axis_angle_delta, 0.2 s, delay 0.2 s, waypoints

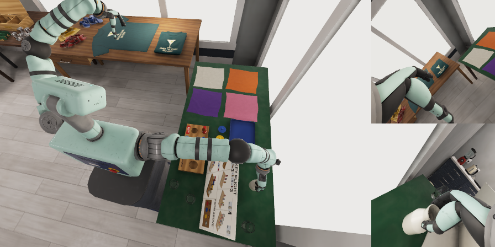R 60 -732 140, 0 0 -100, -100 -8 0, 27, tips 13 18 104, 19 57 105, 3 58 105. L 508 91 660, 0 0 -100, -100 0 0, 81, tips 13 10 103, 18 -89 104, 3 -90 105. Base. Camera -173 -442 1129, 46 17 -87, 24 -97 -6

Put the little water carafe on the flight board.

right position: 3.4 0.7 0.9; rotation: 0.94 0.29 -0.19 0.2; gripper: 1.3; thumb: 0.2 2.4 -0.8; index: -0.1 -1.5 -0.5; middle: 0.0 -0.9 -0.3
left position: 0.1 0.0 0.0; rotation: 0.43 0.90 -0.05 0.2
base: 0.0 0.0 0.0
